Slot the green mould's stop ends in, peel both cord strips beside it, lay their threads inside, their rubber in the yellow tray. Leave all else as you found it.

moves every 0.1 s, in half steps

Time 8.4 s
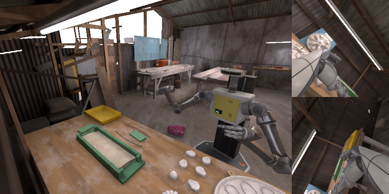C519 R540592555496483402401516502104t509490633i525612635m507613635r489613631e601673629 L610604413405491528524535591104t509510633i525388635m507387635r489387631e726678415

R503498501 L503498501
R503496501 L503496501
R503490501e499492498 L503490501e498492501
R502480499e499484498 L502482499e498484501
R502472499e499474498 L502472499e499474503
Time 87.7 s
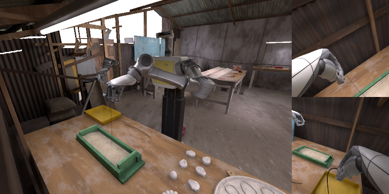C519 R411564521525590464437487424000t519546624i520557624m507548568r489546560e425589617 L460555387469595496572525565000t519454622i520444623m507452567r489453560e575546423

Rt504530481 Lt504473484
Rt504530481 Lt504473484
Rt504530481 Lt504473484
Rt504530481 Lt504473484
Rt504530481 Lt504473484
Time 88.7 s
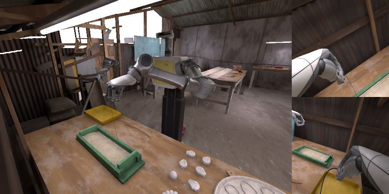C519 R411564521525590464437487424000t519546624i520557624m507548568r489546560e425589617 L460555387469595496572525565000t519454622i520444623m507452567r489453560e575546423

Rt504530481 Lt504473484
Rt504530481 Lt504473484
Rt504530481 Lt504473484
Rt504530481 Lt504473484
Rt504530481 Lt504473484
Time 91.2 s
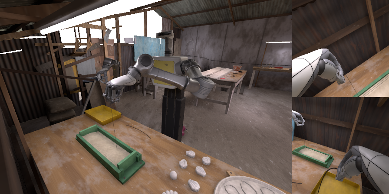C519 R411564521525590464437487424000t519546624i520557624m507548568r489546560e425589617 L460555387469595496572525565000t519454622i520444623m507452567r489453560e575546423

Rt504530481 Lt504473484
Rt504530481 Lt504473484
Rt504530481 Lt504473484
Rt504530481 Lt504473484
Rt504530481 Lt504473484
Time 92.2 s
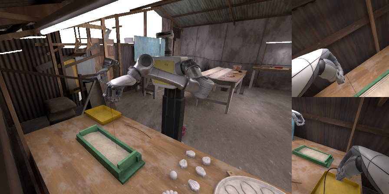C519 R411565521525590465437488424000t519546624i520557624m507548568r489546560e425589617 L459556387469595496572526565000t519454622i520444623m507452567r489453560e575546423

R506526486512508505500t504530481 L498546505t504473484
R508536480515512508500t504530481 L492564511503500501500t504473484e495534507
R505544479519514511500t504530481 L480570519507502501500t504473484e487532509
R497554486520514512500t504530481 L464572532513504503500t504473484
R485560497517512516500t504530481 L453568540515506503500t504473484
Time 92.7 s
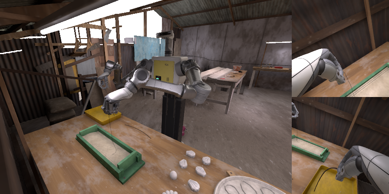C519 R411577517514596477429493430000t519546624i520557624m507548568r489546560e424589613 L453573392469595503573522565000t519454622i520444623m507452567r489453560e573554425

R468564512514510522500t504530481 L447568545517508503500t504473484
R458568524510506524500t504530481 L448568547517508503500t504473484
R452568529510506524500t504530481 L449568549517508503500t504473484
R453570531510506524500t504530481 L449568546517506503500t504473484
R456570532511506526500t504530481 L447568545518506504500t504473484
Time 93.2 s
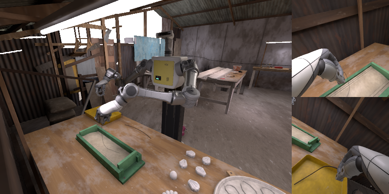C519 R398595523493599487427486433000t519546624i520557624m507548568r489546560e430593622 L439591405468592520577513563000t519454622i520444623m507452567r489453560e562563431

R461572533511506526500t504530481 L449568544518506504500t504473484
R465572536513506525500t504530481 L449568546517506503500t504473484
R468574539512506523500t504530481 L449568546517508503500t504473484
R469574541512506523500t504530481 L448566547518508504500t504473484
R474574540512506523500t504530481 L447568545518506504500t504473484
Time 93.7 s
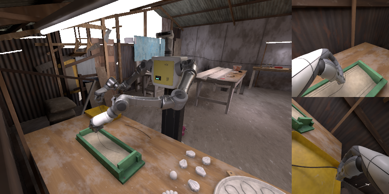C519 R387614534472596498428478435000t519546624i520557624m507548568r489546560e439598632 L425609417467587537581505559000t519454622i520444623m507452567r489453560e548570440

R480570535512506519500t504530481 L449568544517506503500t504473484
R487566527508504512500t504530481 L452566542514506502500t504473484
R497562520504502507500t504530481 L462560535510504502500t504473484
R503556514t504530481 L473552527505502502500t504473484
R505550511t504530481 L485544519503500501500t504473484
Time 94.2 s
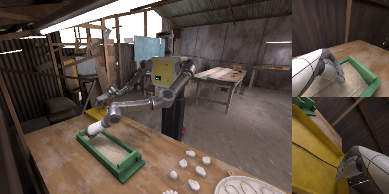C519 R385631540464593504428475435000t519546624i520557624m507548568r489546560e448603637 L414625426468582548583500555000t519454622i520444623m507452567r489453560e533572451

R506540508t504530481e515510503 L490534512t504473484
R505522504t504530481e505504502 L496516506t504473484
Rt504530481e499500498 L502502504t504473484
Rt504530481 Lt504473484
Rt504530481 Lt504473484
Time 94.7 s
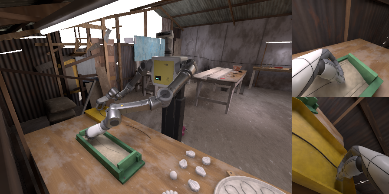C519 R385635540464593504428475435000t519546624i520557624m507548568r489546560e450604638 L412629427468582548583500556000t519454622i520444623m507452567r489453560e529573454

Rt504530481 Lt504473484
Rt504530481 Lt504473484
Rt504530481 L505496502t504473484
Rt504530481 L507494501t504473484
Rt504530481 Lt504473484
Rt504530481 Lt504473484
Rt504530481 Lt504473484
Rt504530481 Lt503474485
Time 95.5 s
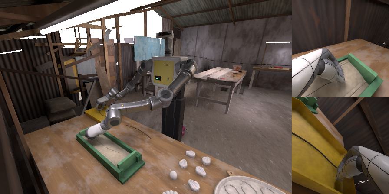C519 R385635541464593504428475435000t519546624i520557624m507548568r489546560e450604638 L413629427468582547583500556000t519454622i520444623m507452567r489453560e530573454

Rt503524486i505477483m500500501r500500501 Lt503478488i505521485m500500502r500501501
Rt501508494i502492493m500498504r500498505 Lt500493495i501507494m500503504r500502505
Rt498493498i499506498m500497508r500500507 Lt498508500i499492500m499501507r500503509
Rt498488499i498510500m499499507r500500507 Lt498512501i498488501m499500510r500501507
Rt498487500i498511501r500499506 Lt498513502i498487502r500501506
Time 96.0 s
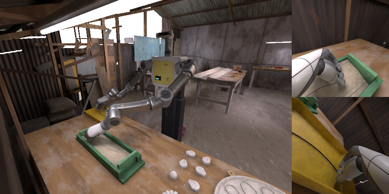C519 R385635541464593504428475435002t518537622i519564623m507546576r489545568e450604638 L413629427468582548583500556002t517463622i519435623m507453577r489456569e530573454

Rt499493500i499506501m500500502r500498504 Lt499506501i499494501m500500505
Rt500499500m500500502 Li500499500m500500502
R503496501m500500502
R503482501i500499500m500500502 L504484503
R503460501m500501502 L505466502i500501500
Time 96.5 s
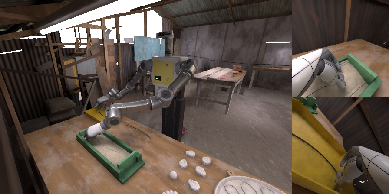C519 R385634541464593504428475435007t517534622i518568624m507546578r489543571e450604638 L413628427468582548583500556008t517466623i518432624m507453580r489456571e530573454

R511434508 L511442508e524488472
R523414519 L519424520t500499500
R542416512500496496500t500501500i500498500 L536420531501498502500t500498499i500502499
R562432489498492487500t500506499i501494498m500500499r500500499 L554426540501494502500t501493498i501506497m500500499r500500499
R574458456494488480500t500501500i500499500m500500501r500500501e474496471 L572450544504488503500t500498500i500502500m500500501r500500501
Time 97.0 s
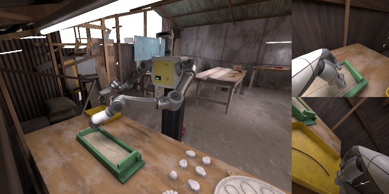C519 R394615541469595501429478433002t517537622i519564623m507547579r489543571e445599641 L421609434466582546581501559002t518462621i519436622m507453579r489456571e544574444

R579484430494484476500 L587480543506482504500t500496499i500504499m500500499r500500499
R579500417494482474500r500500501 L596502543507478505500t500502501i500499501m500500501r500500501
R576502416494480474500 L599508544505478506500
R577502418493480472500 L602508547505478506500
R578502420491480473500 L601510547505478504500
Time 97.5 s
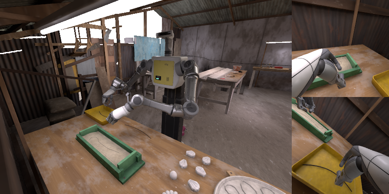C519 R415616520492599492437489423005t517535622i518566624m507547580r489543572e441603626 L445609445453578540567502574003t517463622i519435623m507453580r489456572e570592446

R578504420491482473500 L600510546505476504500
R577504418492482475500 L599510544506476504500
R576504416494482474500 L599512544507476505500e583554552
R578504415493482472500 L599512544505476504500e583550557
R577504418491482473500 L600512546505476504500e579548563
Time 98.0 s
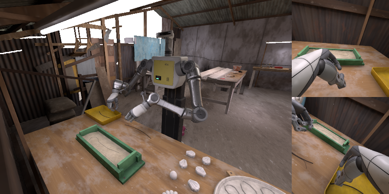C519 R434617500514598487447497415005t517535622i518566624m507547580r489543572e442608608 L467611454442575533551502586003t517464622i519435623m507453580r489456572e592608459

R576504421491482473500 L598510547505476504500
R567518430493484477500 L595510546505478504500
R555538440493486481500 L592510543505478504500
R535552462495492489500 L576510535504482503500
R513552486 L555508528503486501500e545514549
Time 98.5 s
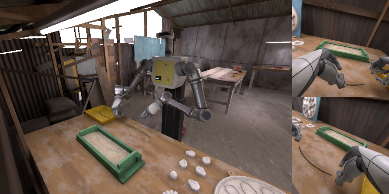C519 R450625483534593485459500409005t517535622i518566624m507547580r489543572e447612595 L491613465433571522532501595003t517464622i519435623m507453580r489456572e611618478

R501540502 L531506518e525506528
R497520504 L513504509e513502512
L505502504500500500500e504500503
R501500502500500500500
hold
hold
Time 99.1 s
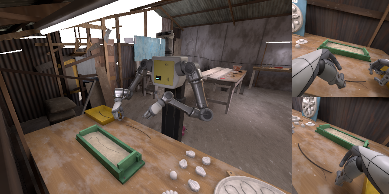C519 R450629483534593485459500409005t517535622i518566624m507547580r489543572e449614596 L494614467432571521529500596003t517464622i519435623m507453580r489456572e615619482

hold
hold
hold
L498500501
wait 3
R506502499503500505500
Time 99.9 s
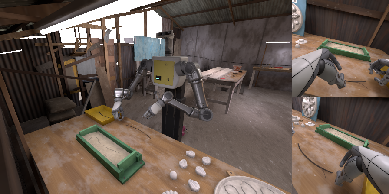C519 R450629483534593485459500409005t517535622i518566624m507547580r489543572e449614597 L494614467432571521529500596003t517464622i519435623m507453580r489456572e614619482

R512506496505500511500
R517512494507498519500
R521514492511498526500
R525518492513500529500
R527518491513500529500
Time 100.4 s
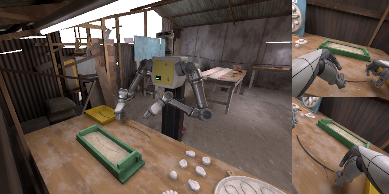C519 R453633481517598492459500409005t517535622i518566624m507547580r489543572e451614591 L494614467432571521529500596003t517464622i519435623m507453580r489456572e614619482

R525516492512498528500
R519516493510498524500
R513520495506500515500
R508524498504500507500t500501500i500498500
R503520501t501504500i501495500
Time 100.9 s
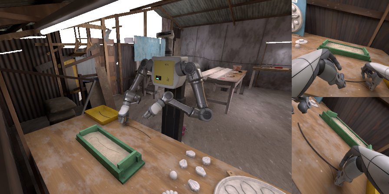C519 R457639480500600500460500408005t517535622i518566624m507547580r489543572e454616586 L494614467432571521529500596003t517464622i519435623m507453580r489456572e614619482

R501512502
R501506502t501504500i501495500
Rt501504500i500496500
R502504504t501504501i500496501
Rt501504500i500497501
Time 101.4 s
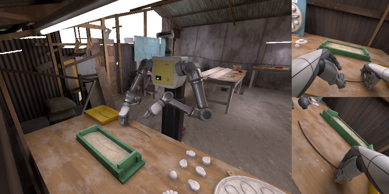C519 R457640479500600500460500408000t518542622i519559623m507547580r489543572e454616586 L494614467432571521529500596003t517464622i519435623m507453580r489456572e614619482

Rt501504500i500497501
Rt501505500i500496500
Rt501505500
Rt501506500i501496500
R500502504t501508497i501494497m500500499r500500499
R500488504t502519491i503483490m500500497r500500497
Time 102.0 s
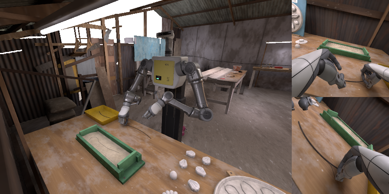C519 R457639480500600500460500408000t519545624i520558624m507547580r489543571e454616586 L494614467432571521529500596003t517464622i519435623m507453580r489456572e614619482

R502470504499502498500t504528483i506474481m500500496r500500497
R503458505498508492500t504530481i506472479r500500497e493494490
R506460508496516484500t504530481m500500497r500500497
R507468510495522478500t504530481m500500497r500500497
R511476512494524474500t504530481m500500497r500500497
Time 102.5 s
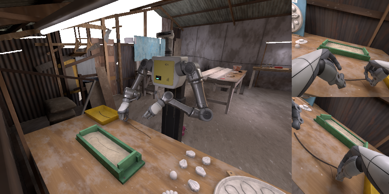C519 R459631481512599496449503414000t519546624i520557624m507547574r489543566e455616585 L494614467432571521529500596003t517464622i519435623m507453580r489456572e614619482

R509478513494524474500t504530481m500500497r500500497
R509480513494524474500t504530481m500500497r500501497
R508480512495524473500t504530481m500500497r500501497
R508480512495526473500t504530481m500500497
R511480512494526476500t504530481m500501497r500501498
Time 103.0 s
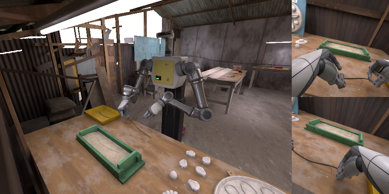C519 R462626484534593486433513427000t519546623i520557624m507547569r489545562e463620586 L494614467432571521529500596003t517464622i519435623m507453580r489456572e614619482

R511480512494524476500t504530481
R511482512494524476500t504530481m500501499r500501499
R511482512494522476500t504530481r499501499
R508486512495518482500t504530481e515506503
R506490508497514486500t504530481e496500506
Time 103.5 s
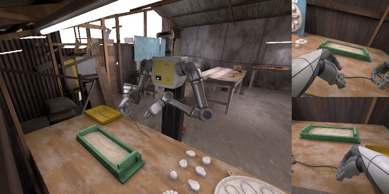C519 R464622486546585474424523439000t519546623i520557624m507548568r489546560e471623586 L494614467432571521529500596003t517464622i519435623m507453580r489456572e614619482

R503494505t504530481e484496508
Rt504530481e483494506
R501498502500500500500t504530481
Rt504530481 L501498502
Rt504530481
Rt504530481
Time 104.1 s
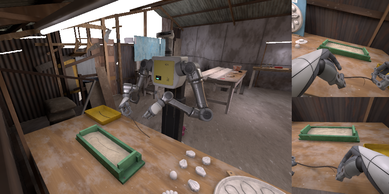C519 R465621486548583473423525441000t519546623i520557624m507548568r488546560e469623588 L494614467432571521529500596003t517464622i519435623m507453580r489456572e614619482

Rt504530481
Rt504530481 L497500508500494504500
Rt504530481 L495504516498486510500
Rt504530481 L490510525497476515500
Rt504530481 L489514531496470518500
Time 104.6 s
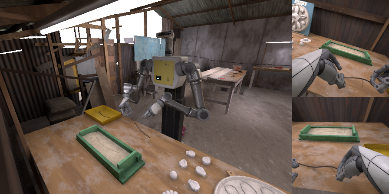C519 R465621486548583473423525441000t519546623i520557624m507548568r488546560e469623588 L492615469425565511518503598003t517464622i519435623m507453580r489456572e613623492

Rt504530481 L486514534497466520500e477532617
Rt504530481 L485516537496464522500e475524618
R500498500t504530481 L485516537496464522500e476516607
Rt504530481 L485516537496466522500e479508569
Rt504530481 L484516535496466522500e478504532
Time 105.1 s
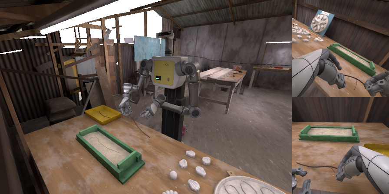C519 R465621486549583473423525441000t519546623i520557624m507548568r488546560e469623587 L487619477415550484486507599003t517464622i519435623m507453580r489456572e607628519

Rt504530481 L483516533496466522500e471504526
Rt504530481 L483514533496466522500e462504544
Rt504530481 L484514535496466522500e457502556
Rt504530481 L482516536496466522500e451500554
Rt504530481 L482516534498466521500e444498544
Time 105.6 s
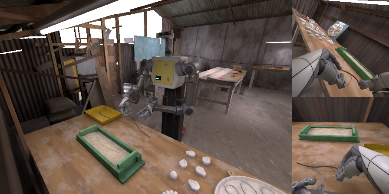C519 R465621486548583473423525441000t519546623i520557624m507548568r488546560e469623587 L483622485416532456455505589003t517464622i519435623m507453580r489456572e598629530

Rt504530481 L479516529497468520500e436498524
Rt504530481 L473516523497470520500e430498500
Rt504530481 L464516505498478514500e427500468
Rt504530481 L458514483500486509500e431498443
Rt504530481 L459512472e443496446
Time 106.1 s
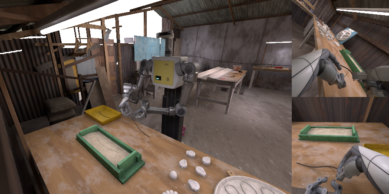C519 R464621486548583473423525441000t519546623i520557624m507548568r488546560e469623587 L474626485424520439437500578003t517464622i519435623m507453580r489456572e580628527

Rt504530481 L464510469500498500500e461494486
Rt504530481 L477506481e478496518
Rt504530481 L488502490e490498525
Rt504530481 Le497498515
Rt504530481
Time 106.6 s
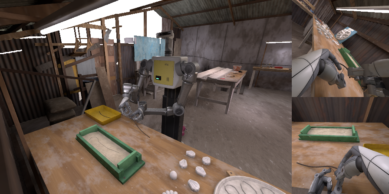C519 R464621486549583472423525441000t519546623i520557624m507548568r488546560e469623588 L469627481424521438437500578003t517464622i519435623m507453580r489456572e575627528

Rt504530481
Rt504530481
Rt504530481
Rt504530481
Rt504530481
Rt504530481
Rt504530481
Rt504530481
Rt504530481
Rt504530481
Rt504530481
Rt504530481
Rt504530481 Lt500498500i499501500
Rt504530481 Lt501495500i500504500
Rt504530481
Rt504530481 Lt501495500i501505500
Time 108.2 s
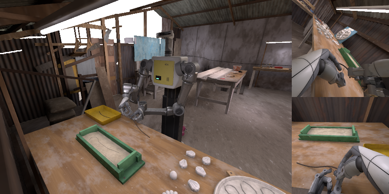C519 R464621486549583473423525441000t519546623i520557624m507548568r488546560e469623588 L469627481424521439437500578000t518460622i519437624m507453580r489456572e575627528

Rt504530481 Lt501495500i501505500
Rt504530481 Lt501495500
Rt504530481 Li500505500
Rt504530481 Lt501493497i501507497m500500499r500500499
Rt504530481 Lt502483492i503516490m500500497r500500497
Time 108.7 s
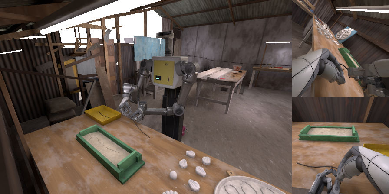C519 R464621486549583473423525441000t519546623i520557624m507548568r488546560e469623588 L469627481424521439437500578000t519455622i520443624m507453580r489456572e575627528

Rt504530481 Lt503474486i505524483m500500496
Rt504530481 Lt504472484i506525481r500500497
Rt504530481 Lt504473484m500500497r500500497
Rt504530481 L505496502t504473484m500500497r500500497
R503498501498498501500t504530481 L513494504501504493500t503473484m500500497r500500497e512504494
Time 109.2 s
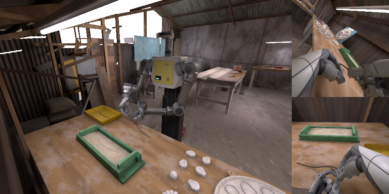C519 R464621486549583473423525441000t519546623i520557624m507548568r488546560e469623588 L469627481424521439437500578000t519453622i520443623m507453575r489456567e575627528

Rt504530481 L522490509501506484500t503473484m500500497r500499497e523506484
R503496501498496501500t504530481 L527488509501510475500t503473484m500500497r500499497e527506473
R503496501499494503500t504530481 L523488506500512469500t503473484m500500497r500499497e521504462
R502496499499492503500t504530481 L515490503500514464500t503473484m500500497r500499497e513502460
R502496499499492503500t504530481 L507488501500514464500t503473484m500499498e503502471
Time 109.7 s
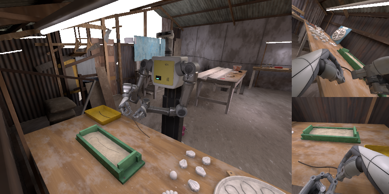C519 R465620486549583474426524437000t519546623i520557624m507548568r488546560e467622588 L475626483425539446446513583000t519453622i520443623m507453570r489455562e581629521

R502494499499492503500t504530481 L504488500500514464500t503473484m500499498r500499499
R503494501499492503500t504530481 L504490500500512464500t503473484m500499499r500499499
R503494501497490504500t504530481 L504490500500512464500t503473484m500499499
R503494501497488504500t504530481 L502488499500514464500t503473484
R503494501497488504500t504530481 L502490499500514464500t503473484
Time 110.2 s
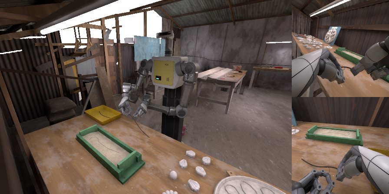C519 R465619486548584477431521431000t519546623i520557624m507548568r488546560e464621589 L475624484436562454464528589000t519453622i520443623m507451568r489454560e580629519

R502494499497488504500t504530481 L502490499501514466500t503473484
R502494499497488504500t504530481 L503490501501514466500t503473484e482496482
R502494499499488503500t504530481 L503490501500514464500t503473484e475494464
R502494499499490503500t504530481 L503490501500514464500t503473484e470492455
R502494499497490504500t504530481 L502490499501514463500t503473484e469492466
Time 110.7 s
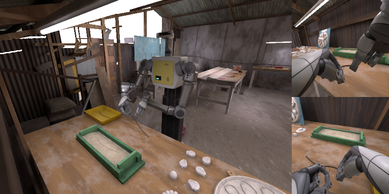C519 R465618486548585480438518424000t519546623i520557624m507548568r488546560e461620589 L476623484453579462485536592000t519453622i520443623m507451568r489454560e575628513

R503494501497488504500t504530481 L502490499501512463500t503473484e468492481
R504494503497488504500t504530481 L504490500500514464500t503473484
R503494501497490504500t504530481 L511492495500516469500t503473484
R502494499497490504500t504530481 L520492487500518473500t503473484
R504496498499492503500t504530481 L534494478497520481500t503473484
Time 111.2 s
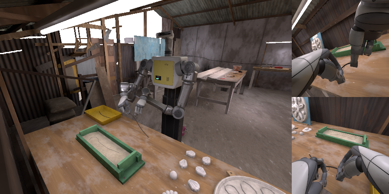C519 R465618486547586483444514418000t519546623i520557624m507548568r488546560e458618590 L478622483472590466507537593000t519453622i520443623m507451568r489454560e570626508

R503496501499492503500t504530481 L544494473496522488500t503473484
R503496501499494503500t504530481 L549496468498522492500t503473484
R500494500499494503500t504530481 L549496468498522492500t503473484e561498448
Rt504530481 L543496474496520493500t503473484
Rt504530481 L534496478497516495500t503473484
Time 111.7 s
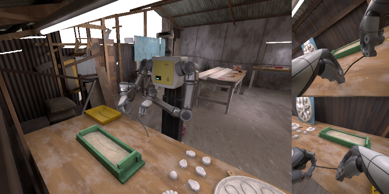C519 R465617486547587485449513415000t519545624i520557624m507548568r488546560e456617590 L489621476475592469530537588000t519453622i520443623m507451568r489454560e584626497

R499498503500498500500t504530481 Lt503473484
Rt504530481 L508498498t503473484
Rt504530481 L501498502500500500500t503473484
Rt504530481 L501498502t503473484
Rt504530481 Lt503473484
